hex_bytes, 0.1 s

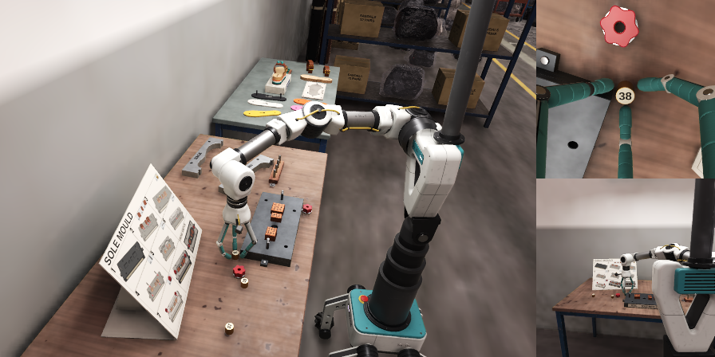R -47 877 896, 0 100 1, -93 0 37, 32, tips 0 -22 200, 20 11 200, -19 11 200. Base. Camera 900, 4 55 84, 100 -7 0

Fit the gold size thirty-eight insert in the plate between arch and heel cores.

800800800800800800DFD80081B7FD7FE7EE7FD80F7F97FE800800800
